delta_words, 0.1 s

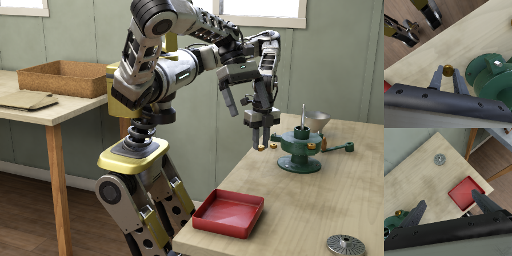R 156 334 1156, 32 86 -39, -78 0 -63, 110. L 230 536 1407, 0 100 0, 92 0 39, 25. Base. Camera 1425, 0 32 95, 100 0 0

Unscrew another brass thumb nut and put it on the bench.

R right 0 L left 7 down 16 near 10 cw 23 close 11 B500500500
